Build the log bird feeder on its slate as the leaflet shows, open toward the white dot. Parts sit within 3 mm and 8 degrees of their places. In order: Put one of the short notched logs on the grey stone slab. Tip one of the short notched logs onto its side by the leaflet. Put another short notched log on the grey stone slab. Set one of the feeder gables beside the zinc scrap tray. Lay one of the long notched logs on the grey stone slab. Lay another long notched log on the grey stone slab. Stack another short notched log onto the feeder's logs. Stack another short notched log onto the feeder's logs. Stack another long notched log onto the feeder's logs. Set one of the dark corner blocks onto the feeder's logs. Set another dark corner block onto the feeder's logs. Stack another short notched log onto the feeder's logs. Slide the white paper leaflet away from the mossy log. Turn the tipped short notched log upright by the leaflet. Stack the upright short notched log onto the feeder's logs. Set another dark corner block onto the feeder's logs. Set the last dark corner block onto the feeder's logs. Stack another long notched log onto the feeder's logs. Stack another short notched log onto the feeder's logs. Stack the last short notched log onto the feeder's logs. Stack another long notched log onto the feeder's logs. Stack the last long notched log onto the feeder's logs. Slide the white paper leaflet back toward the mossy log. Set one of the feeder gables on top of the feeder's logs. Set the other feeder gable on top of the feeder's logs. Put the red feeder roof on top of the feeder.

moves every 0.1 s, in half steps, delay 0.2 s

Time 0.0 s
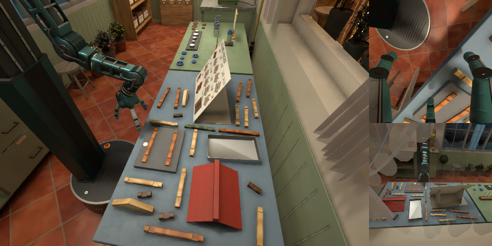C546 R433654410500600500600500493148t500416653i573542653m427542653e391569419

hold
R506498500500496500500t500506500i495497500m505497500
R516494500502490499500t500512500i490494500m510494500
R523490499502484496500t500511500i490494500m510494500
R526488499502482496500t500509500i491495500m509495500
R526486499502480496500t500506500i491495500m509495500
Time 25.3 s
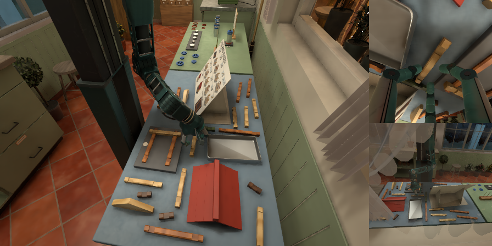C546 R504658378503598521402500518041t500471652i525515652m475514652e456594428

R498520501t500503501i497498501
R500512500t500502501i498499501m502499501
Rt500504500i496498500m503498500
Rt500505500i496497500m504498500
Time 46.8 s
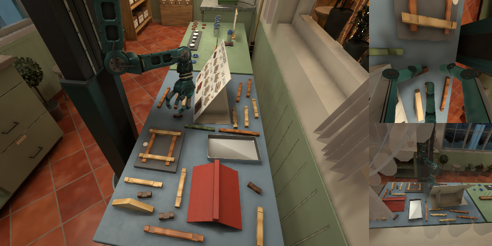C546 R486644424468594494419475553044t500470652i526515652m474515652e436576401

R525498625519458463500
R523500617515468469500
R520500601512478477500
R516500581508488488500
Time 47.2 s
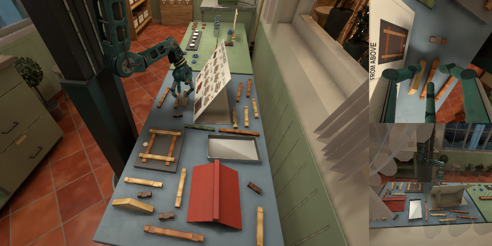C546 R492644448494600497403495523044t500470652i526515652m474515652e442576400

R511502553505496493500
R507502530503498497500
R502500512
hold
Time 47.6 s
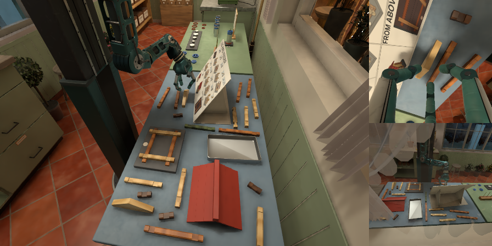C546 R495644461501600500402501517044t500470652i526515652m474515652e447577406

hold
hold
hold
hold
hold
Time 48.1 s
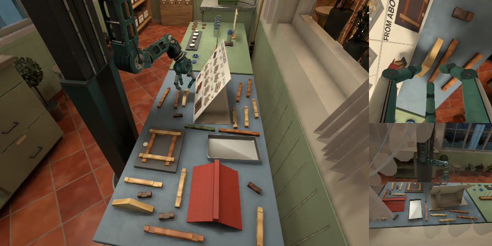C546 R494644461500600501401500517044t500470652i526515652m474515652e447577406

R502518499
R504538499498502501500t500502500i499499500m502499500
R504554499i498499500m504498499
R503558500t500504499i495497499m506497498
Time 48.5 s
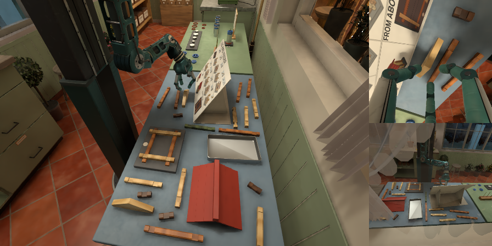C546 R495646461500600500401500517043t500470652i526515652m474515652e448577407

R502552499t500504500i497498500m503498500
R500540500t500504501i497498501m503498501
R500524500t500503501i498499501
R500514500t500505500i497498500m504498500
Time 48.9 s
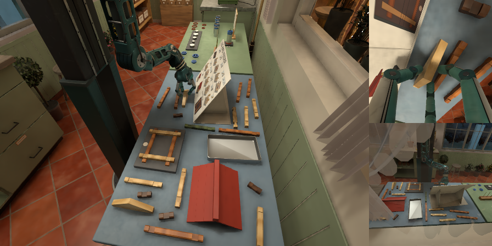C546 R495658461500600500402500518034t500474652i522513652m479512652e449577410

R500506500t500506500i496497500m504497500
Rt500506500i496498500m504497500
Rt500500499i496498500m499500500
Rt500499499i495497500
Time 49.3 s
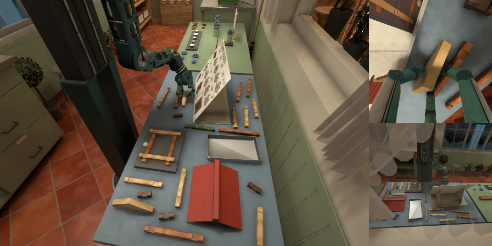C546 R495660461500600500402500518026t500479653i519511653m482510653e449577410

Ri495497499m499500499
Rt500502499i499499499m501499499
Rt500506498i496498498m505497498
Rt500507497i495497497m507496497
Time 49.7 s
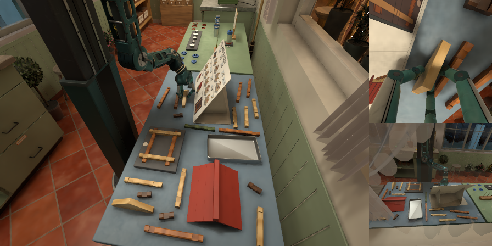C546 R495660461500600500402500518025t500477653i516509653m481511652e449577410

R500496500
R500482500t500506498m504498499
R500466497502502499500i496497498
R501452492509514495500i496497498m502498499
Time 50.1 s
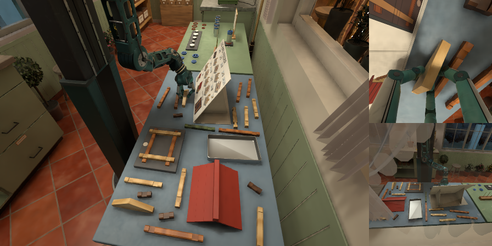C546 R495660461500600500402500518021t500478652i515508652m485509651e449577410

R503446485518528493500
R504454473528544489500i497497499m502498499
R503466466536560487500i497497499m502498499
R500476463536568487500i498497499m502498499
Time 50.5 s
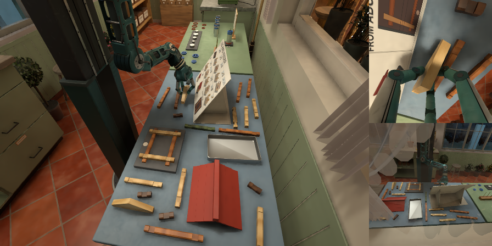C546 R496650459504600509405501532021t500478653i514508652m485509651e445577402

R500480466535572489500i498496498m502497499
R500484469532576491500i498496498m502497499
R498486470532578494500i498496498m501497499
R498488470529578497500i498496499m501497499
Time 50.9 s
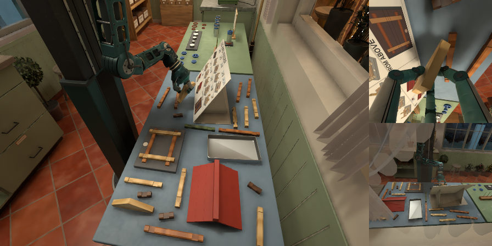C546 R496644452523593528432495573021t500478653i514508652m485509651e439575392

R497488471528578499500i498496499m501497499
R495488473525578502500i499496499m501497499
R495490473524580503500i499496498m501497499
R496492474522580505500i499495498m501497499
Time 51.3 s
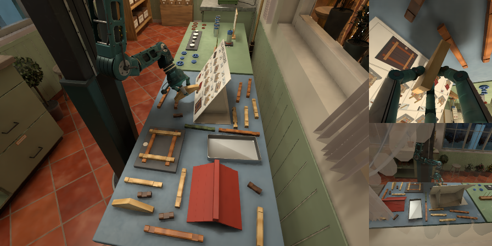C546 R496642446541586529482477595021t500478653i514508652m485509651e438574389

R496492474524580506500i499496498m501497499
R495492475522580507500i499496499m501496499
R495492475519580507500i499496499m501496499
R496492477519580507500i499496499m500496499
